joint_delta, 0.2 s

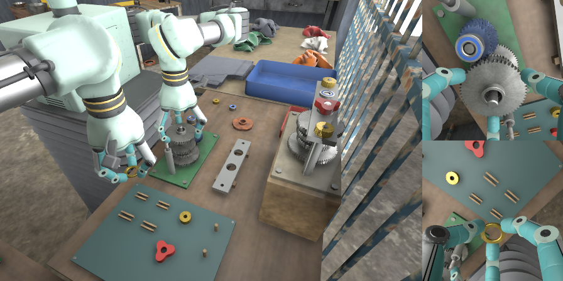R joints 113 57 -95 132 -109 113 31, 352 -250 151, 0 0 -100, -99 -12 0, 25, tips 0 -19 146, 18 10 146, -18 11 146. L joints 95 5 -82 110 -121 117 72, 359 -57 112, -3 0 -100, 99 11 -3, 77, tips 0 47 146, 40 -22 146, -41 -23 146. Torso joints 258. Base. Camera 620 -465 494, -29 69 -66, 93 37 -2

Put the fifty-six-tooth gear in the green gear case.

R503499492501502493504485t500519491i476486486m523487487 L479501489507481492507485t500479496i475515493m527517491 T502 B500500500
